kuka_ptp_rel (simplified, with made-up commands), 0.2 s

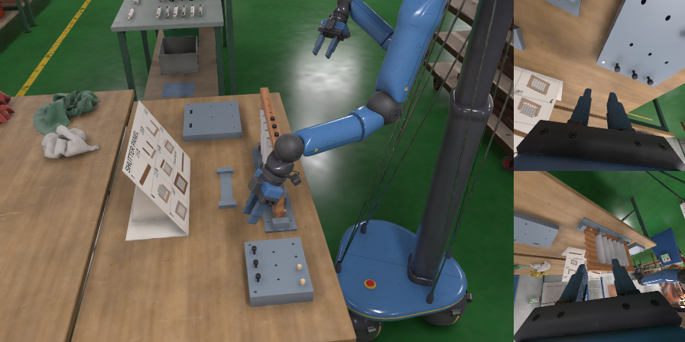R joints 21 -7 127 51 -111 -67, 403 -163 341, 25 69 -68, -94 34 0, 45. L joints 48 9 84 7 -64 -13, 440 584 156, 39 28 -88, -60 80 -1, 30. Torso joints 845. Base. Camera 121 1463 982, 26 -77 -59, -95 -31 -2

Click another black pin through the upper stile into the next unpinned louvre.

L: PTP_REL {A1 1.65, A2 2.01, A3 -8.21, A4 -1.17, A5 6.83, A6 2.31}
